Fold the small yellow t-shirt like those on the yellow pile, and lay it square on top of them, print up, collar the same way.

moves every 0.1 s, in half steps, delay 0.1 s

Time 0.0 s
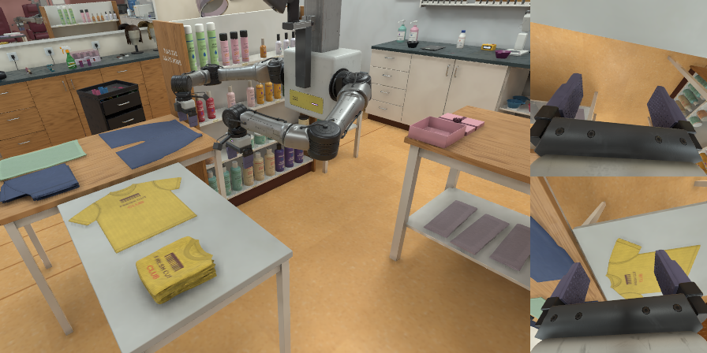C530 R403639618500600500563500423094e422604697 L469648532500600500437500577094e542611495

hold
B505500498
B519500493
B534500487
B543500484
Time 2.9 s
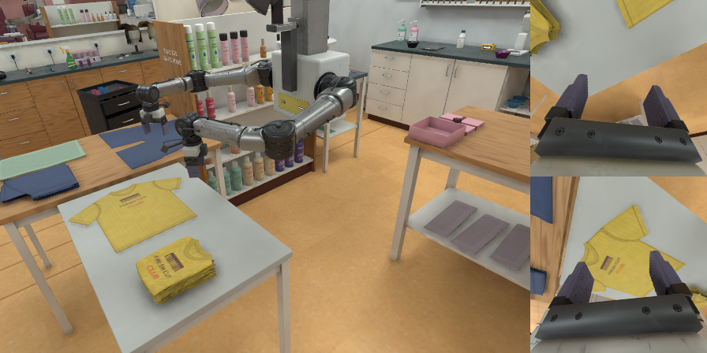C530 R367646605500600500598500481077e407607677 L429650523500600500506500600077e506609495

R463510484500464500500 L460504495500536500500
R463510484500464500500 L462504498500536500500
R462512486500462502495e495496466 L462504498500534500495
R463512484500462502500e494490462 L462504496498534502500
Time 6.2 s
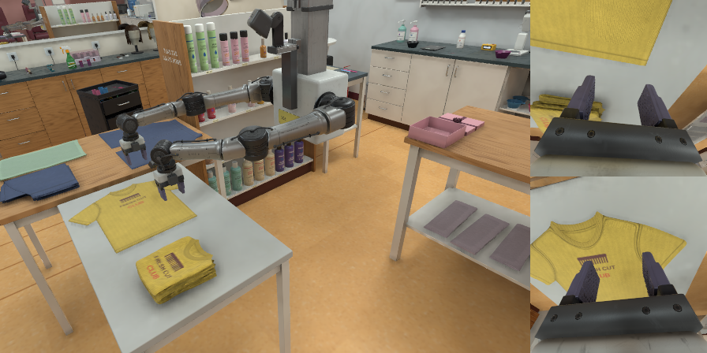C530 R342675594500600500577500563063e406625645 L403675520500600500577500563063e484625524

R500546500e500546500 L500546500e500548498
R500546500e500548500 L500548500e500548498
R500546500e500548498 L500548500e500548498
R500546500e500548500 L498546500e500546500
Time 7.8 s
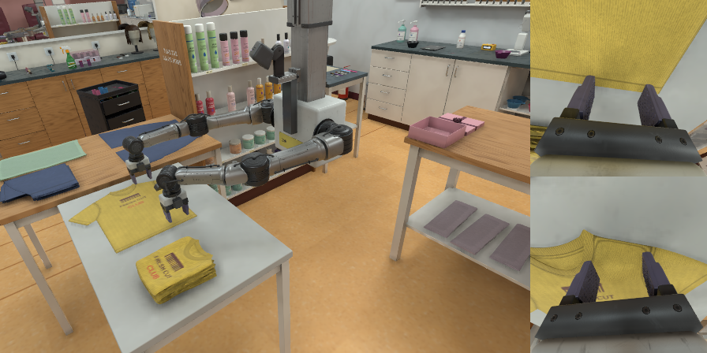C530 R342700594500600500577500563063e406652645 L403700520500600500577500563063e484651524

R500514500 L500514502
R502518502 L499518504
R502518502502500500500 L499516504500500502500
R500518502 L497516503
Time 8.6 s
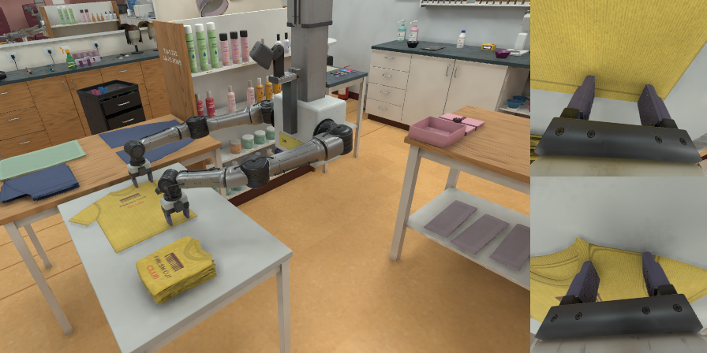C530 R342705595500600501577500563063e406655645 L402705521500600500577500563063e484654525

hold
L500502500
R500502500 L500504500
R500504500 L500508500
L500508500
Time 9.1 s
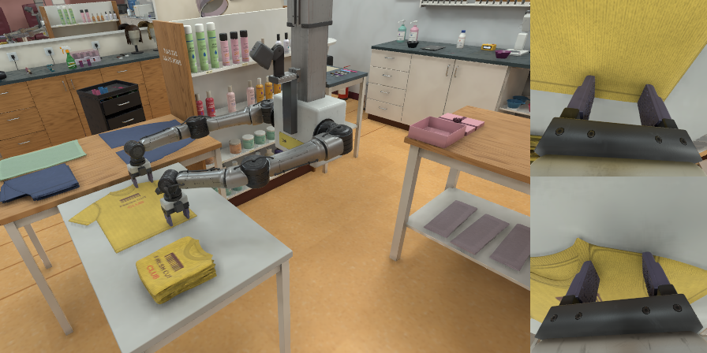C530 R342706595500600501577500563063e406655645 L402706521500600500577500563063e484654525

L500506500
R500502500
L500506502
hold
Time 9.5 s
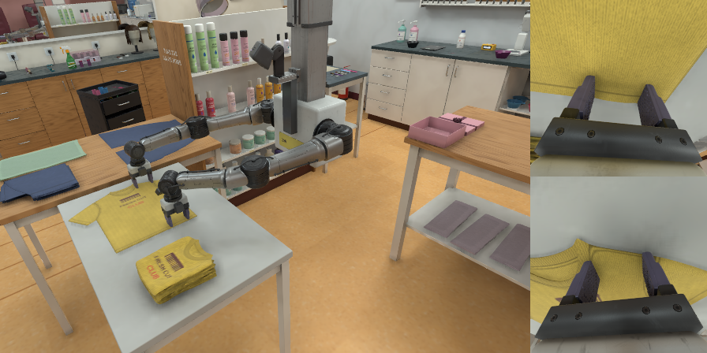C530 R342706595500600501577500563063e406655645 L402706521500600500577500563063e484655525

R500502500
hold
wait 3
R500504500
hold
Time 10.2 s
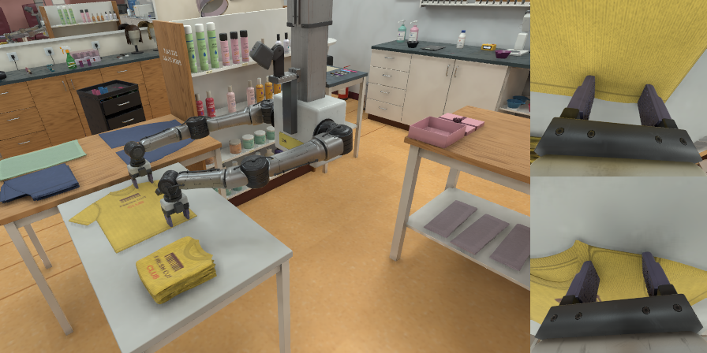C530 R342706594500600500577500563063e406655644 L402706521500600500577500563063e484655525

R502504500
R502506502
hold
hold
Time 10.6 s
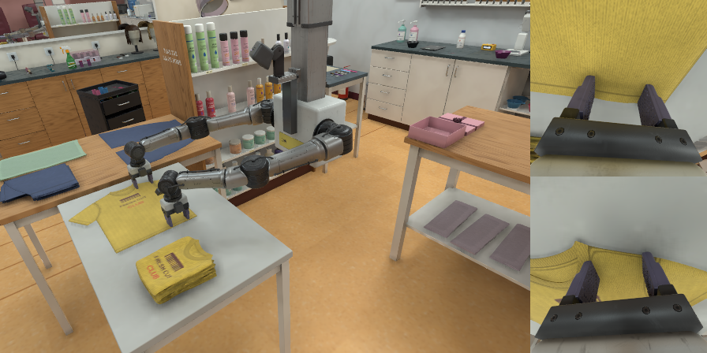C530 R342707594500600500577500563063e406656645 L402706521500600500577500563063e483655525

hold
R502508502
hold
hold
R502506502500500498493 L502506500500500500493
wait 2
R502506502502502500504
hold
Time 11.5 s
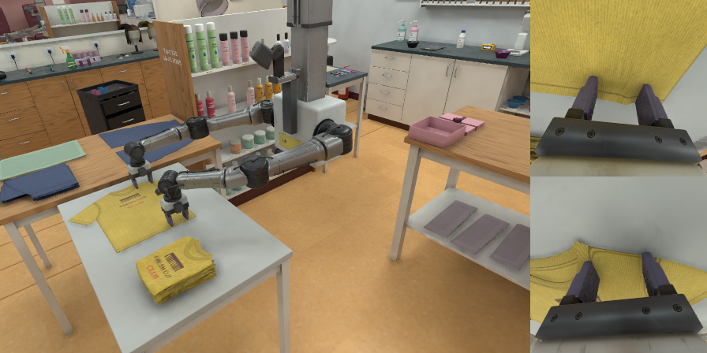C530 R342707594500600500577500564063e406656644 L402706521500600500577500563056e483655525

hold
R503506503500500500493 L502508500500500500494
hold
hold
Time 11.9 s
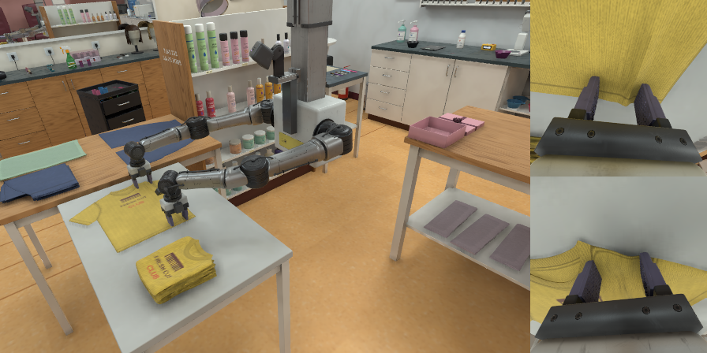C530 R342707594500600500578500563056e406656645 L402706521500600500577500563051e483655526

R502506500500500498504
L504506501
hold
R503506503502500500494 L502508500500500500493
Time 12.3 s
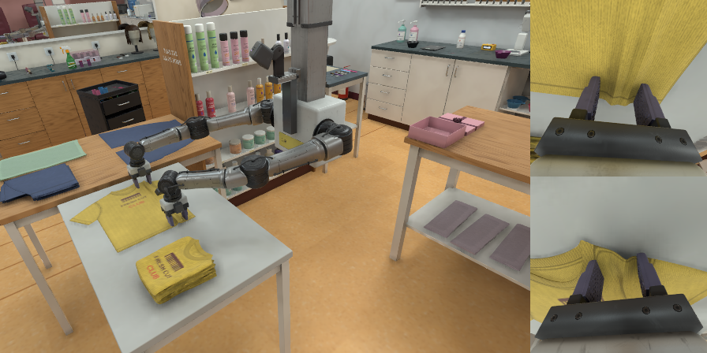C530 R341707594500600500578500563049e407656644 L402706521500600500577500563051e483655526

hold
R503508503
hold
hold
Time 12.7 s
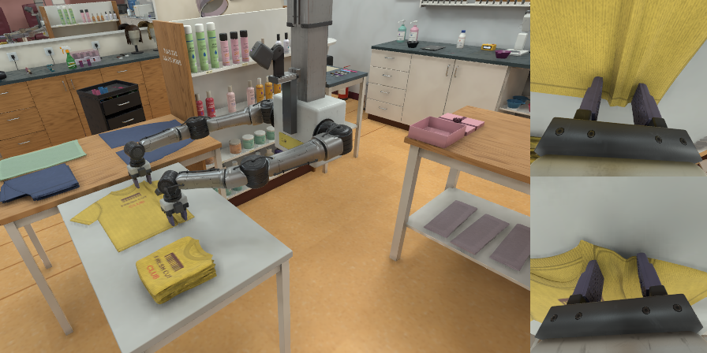C530 R341707594500600500578500563049e406656644 L402706521500600500577500563044e483655526

hold
R503508503500500498493 L503508503500500500493
hold
L504508501
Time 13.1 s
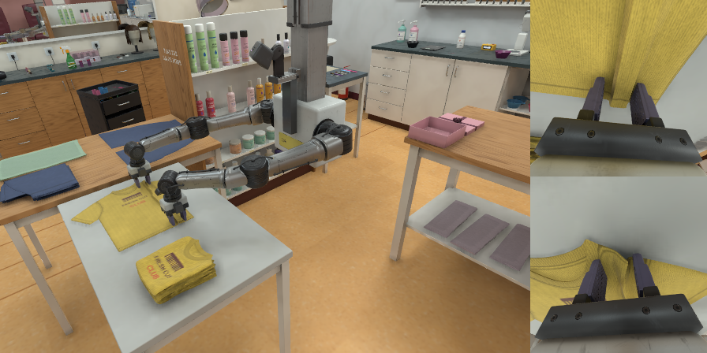C530 R341707594500600500578500563037e406656644 L402706521500600500577500563037e483655526

hold
R503508503502500500493 L504508501500500500494
L504510501
hold
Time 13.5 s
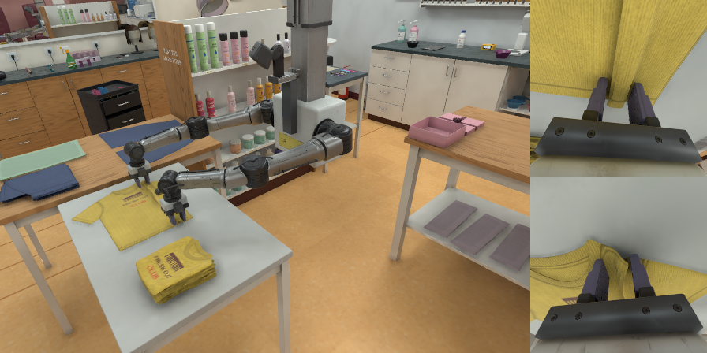C530 R341707594500600500577500563030e407656644 L402706521500600500578500563031e483655526

hold
R503508503500500498494 L504508501500500500493
hold
L504510501
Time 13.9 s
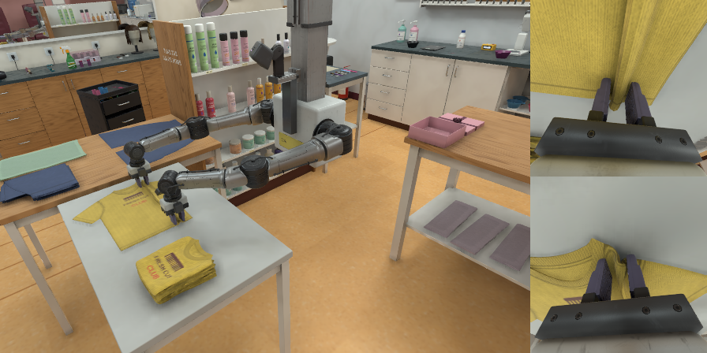C530 R341707594500600500577500563025e407656644 L402706521500600500578501563025e483655526

hold
R505508503502500500493 L504508501500500500493
hold
L504510501
hold
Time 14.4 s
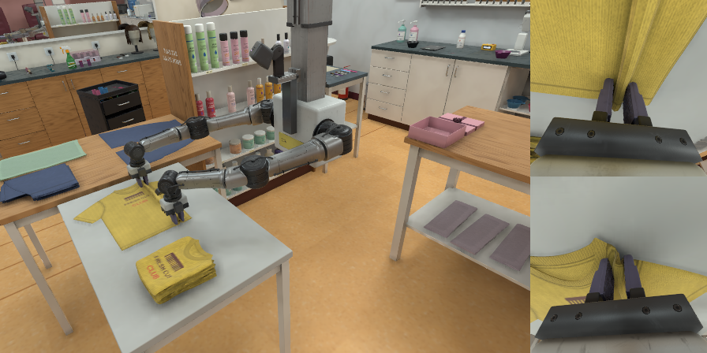C530 R341707594499600500577500563018e406656644 L402706521500600500578501563018e484655525

R503510503500500498493 L504510501500500500493
hold
R503508503
hold
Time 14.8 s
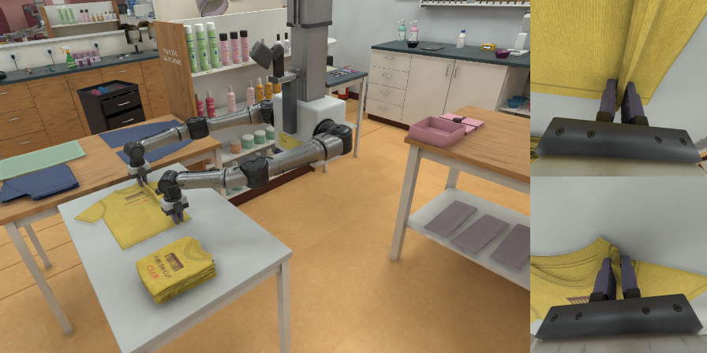C530 R341707594500600500577500563011e407656644 L401706521499600499578501563012e484655525

R505508503500502500496 L504508501500500500495
hold
L504510501
R503508503
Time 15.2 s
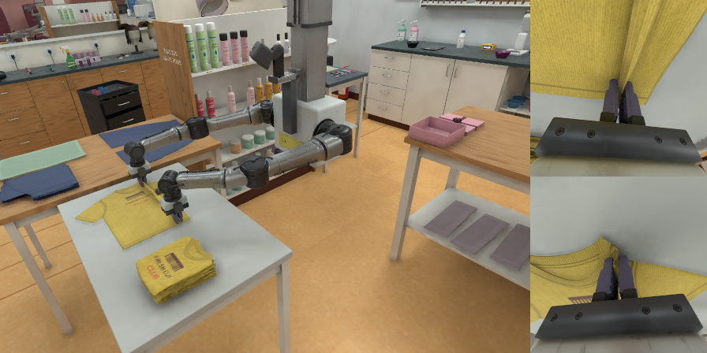C530 R341707594500600500578501563006e406656645 L401706521499600499578501563007e484655525

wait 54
R503506503 L504506501
R503496503e501490496 L504496501e500490502
R503482503e500474498 L504482501e499476504
R502464502502500500495e500458498 L502464500e500460502
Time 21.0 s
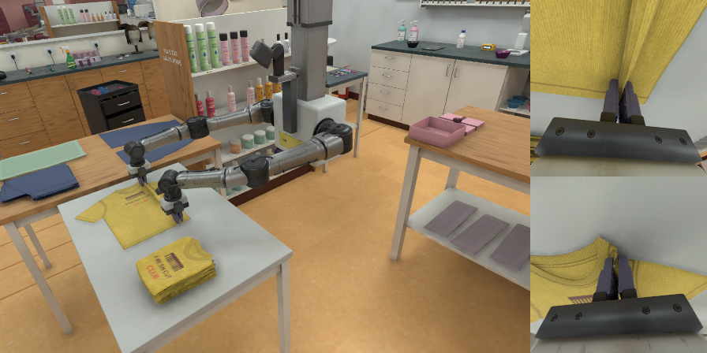C530 R342706594500600500578500563006e407655644 L402705521500600499578501563006e484654525

R500452502e500450500 L498452500e500450500
R498440500e500444502 L498438498e500444498
R500440500e500446502 L500440498e500446498
R500444500e500450500 L502446500e500448500
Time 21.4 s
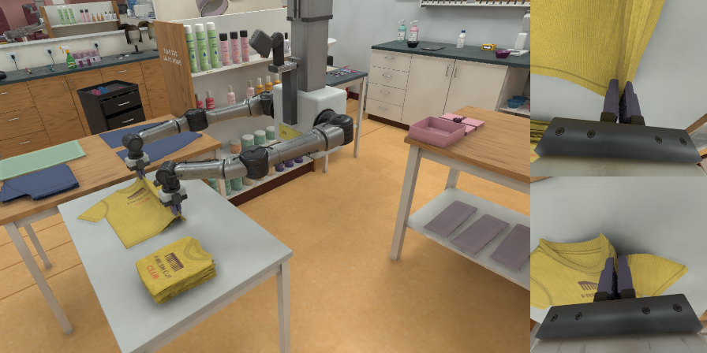C530 R342694595500600501578500563004e406643644 L402693521499600499578501563006e484642525

R500450500e500450500 L502450500e500450502
R500452500e500452498 L500450500e500450502
R500452500e500452500 L500452500e500452502
R500454500e500452500 L500454500e500452502
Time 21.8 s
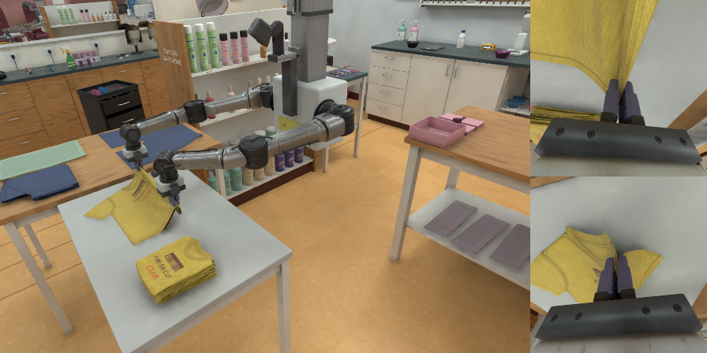C530 R342684595500600501578500563004e406635644 L402684521500600500578501563006e484634525

R500454500e500452500 L500454500e500454502
R500456500e500454498 L500456500e500454502
R500464500e500458498 L500464500e499458504
R500476500e500470498 L500478500e499470504
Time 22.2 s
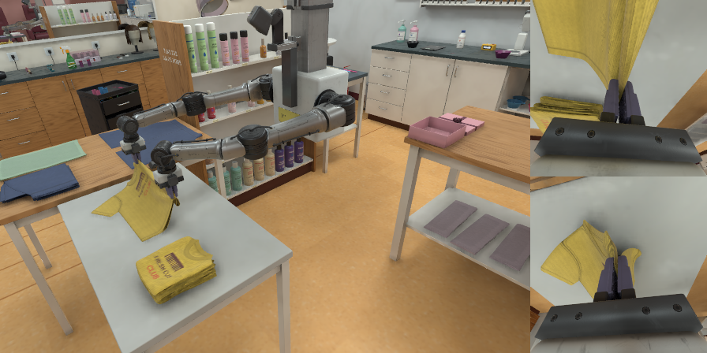C530 R342674595500600501578500563004e407623644 L402674521499600499578501563006e484622525

hold
hold
L502500500
hold
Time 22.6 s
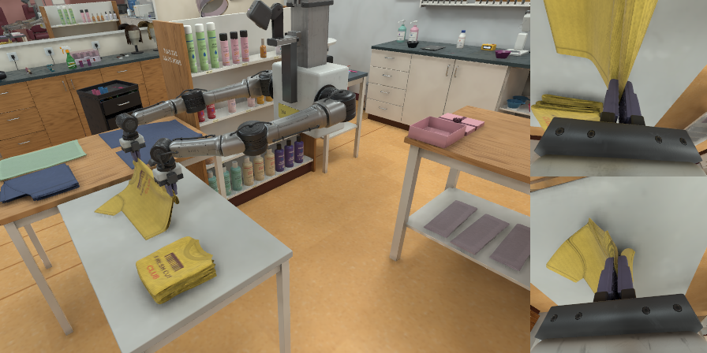C530 R342673595500600501578500563004e407621644 L402673521500600500578501563006e484620526

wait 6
R500500500
hold
hold
R502476500498500502500 L502476500
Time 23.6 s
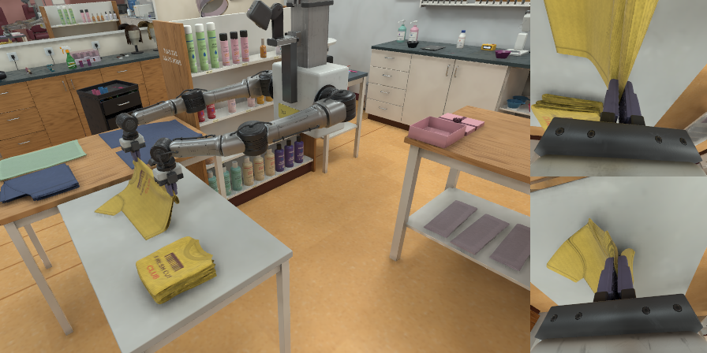C530 R342673595500600501578500563004e407621644 L402673521499600500578501563006e484620525

R503454503497500503500 L502452500497500503500
R503440505495502505500 L502438500497502505500
R503442503 L504442501497502505500
R507444504495502503500 L506446501497502503500
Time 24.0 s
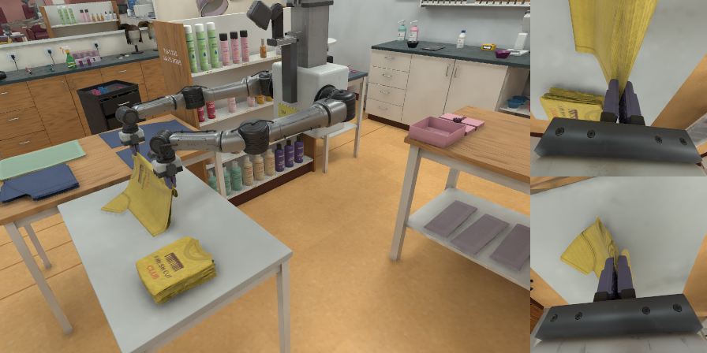C530 R343664595497600498578503562004e406619649 L402664521497600498578504562006e485617521

R509444504497502505500 L506446501497502503500
R509446506497502505500 L504448501497500503500
R509448506495500503500 L504448501497500505500
R509452506495500503500e498476528 L506450501497502505500e512470484
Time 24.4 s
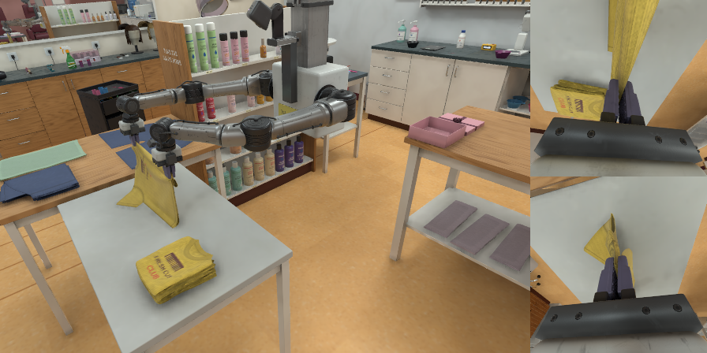C530 R344653596494600496579507561004e405615655 L403653522494600496578507562006e487612517

R511454505497502505500 L508454500497502503500e512470482
R513456505497502505500 L508456502495502503500
R513458507495502505500 L506458501495502505500
R514464509495502503500 L508462500497502505500
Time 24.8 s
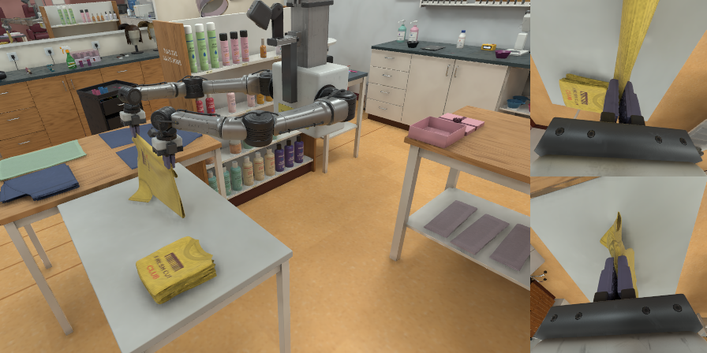C530 R347643597490599493579512560004e405610660 L405643522491599493579512560006e489606513

R515466507497502503500 L508466500497502503500
R515470505497502505500 L508470500497502503500
R515472507495502505500 L508474500497502503500
R517476508497502503500 L510478500497502503500
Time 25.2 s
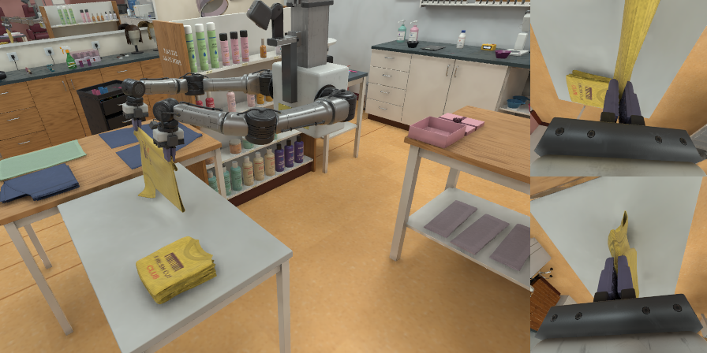C530 R350636599487599490579516559004e405608666 L407636522487599491579516559006e491603510

R519478508497506503500 L512478501497506503500
R521480505497506503500 L513478499497506503500
R523480507497508503500 L513480497499506504500
R525480506499506504500 L515482499499508504500
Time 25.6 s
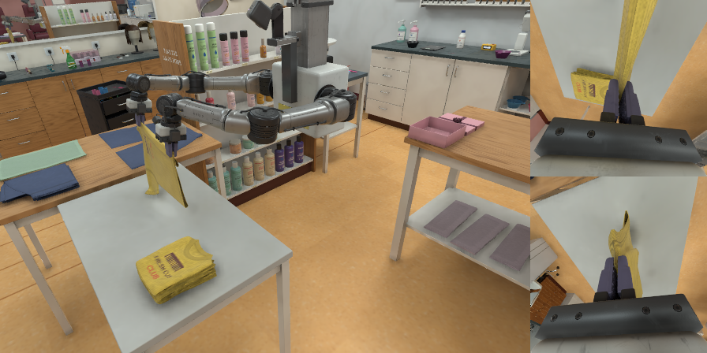C530 R354632600484598489581520555004e405607671 L409632522484598489581519556006e494601507

R528480504499506504500 L515482495499508504500
R532482503497506503500 L518480494497506503500
R534482501497508503500 L520482494497506503500
R536482504500508502500 L520482492497508503500
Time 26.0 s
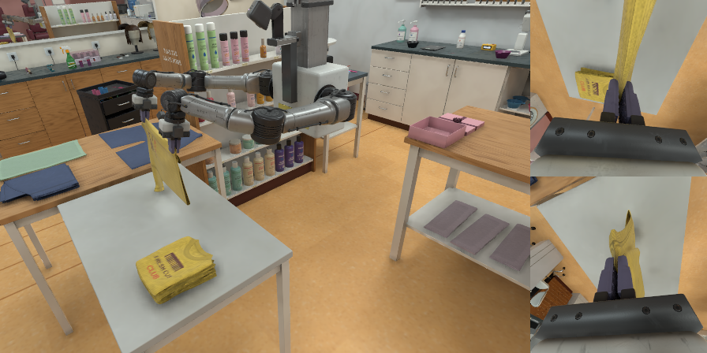C530 R360628601481597488583523551004e406606675 L412628521481598489583522552006e497600503

R538482502500506502500 L520484492499508504500
R541484501497506503500 L523484491499506504500e521488478
R543484499497508503500 L525484491499506504500
R547486500497508503500 L525484489497506503500
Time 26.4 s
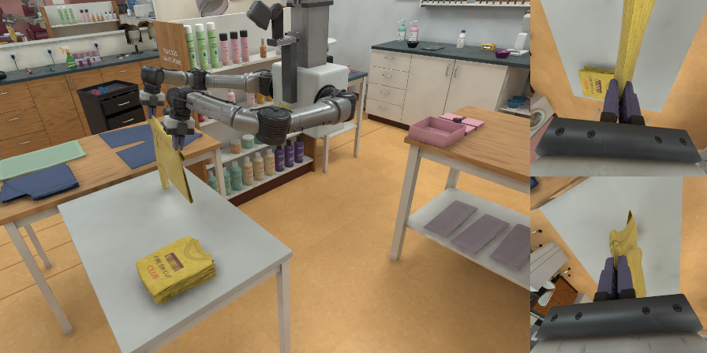C530 R368625601478597488585525547004e407606679 L417624519478597489585525547006e502598499

R547486500499506504500 L525486487498508502500
R549488501499506504500 L527488488498508502500
R549488499498506502500 L527488488499506504500
R553490499498508502500e504488511 L529490488499506504500
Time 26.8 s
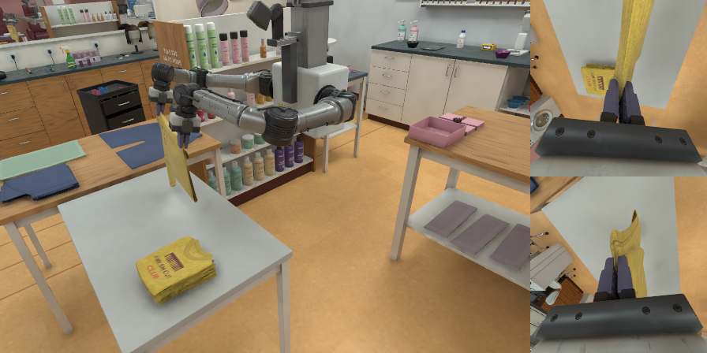C530 R378622601474596488586528542004e407605681 L422622517475596489586527542006e507597494

R556490498499508504500e503486507 L530490486499506504500
R556490498499506504500e501494504 L530492484497508503500
R558492498497506503500e501498504 L532492485497508503500
R558494498498508502500 L532496485497506503500
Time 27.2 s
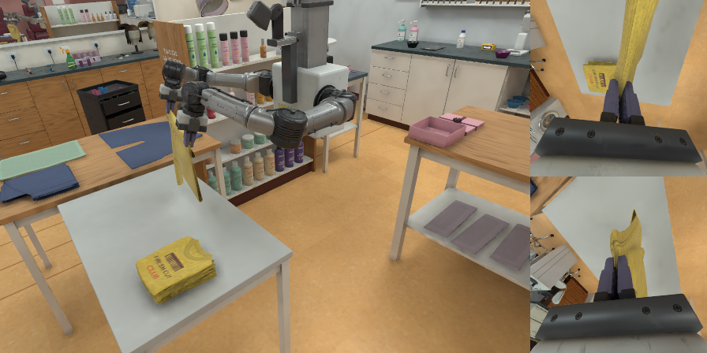C530 R390619601471595488587531538003e408603683 L429620514471595489588531537006e513597489

R560496499500508502500 L534496485500506502500
R562496497499506504500 L534496485500508502500
R558498496497506503500e500486500 L530498484497506503500
R537498498 L521498490498504502500
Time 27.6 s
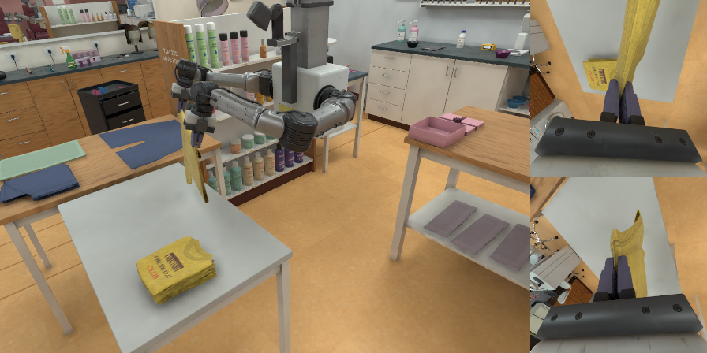C530 R402619601468594488588534533003e408603683 L435619511469594489589533533006e521598484

hold
hold
L498500500
R500500500
